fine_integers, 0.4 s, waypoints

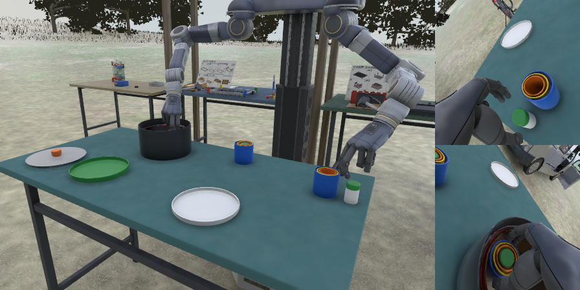R 437 -311 89, 0 -2 -100, 85 53 -1, 65, tips 15 8 125, 24 88 125, 6 88 125, -10 42 56, -22 42 51. L 513 378 98, 0 0 -100, -81 58 0, 65, tips 15 -7 124, 24 -86 125, 6 -87 125, -10 -40 66, -22 -39 60. Base. Camera 1354 437 426, -81 -49 -32, -52 86 0
43690,-31090,8908,15153,27362,-250,6532,1465,776,12462,2393,8786,12540,628,8832,12524,-1025,4191,5597,-2179,4174,5082,51260,37758,9787,14323,-27945,-16,6460,1481,-692,12428,2387,-8648,12526,590,-8656,12529,-1011,-3988,6602,-2170,-3862,5983,0,0,0

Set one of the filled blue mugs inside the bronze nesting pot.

43632,-31114,8823,15172,27379,-278,5155,1463,1277,12462,2393,8586,12540,629,8632,12523,-1025,4291,5597,-2135,4173,5066,51176,37606,7953,14320,-27941,-13,4680,1481,-1892,12428,2387,-7448,12526,590,-7456,12529,-1021,-4061,6532,-2144,-3858,5986,25,-26,-1
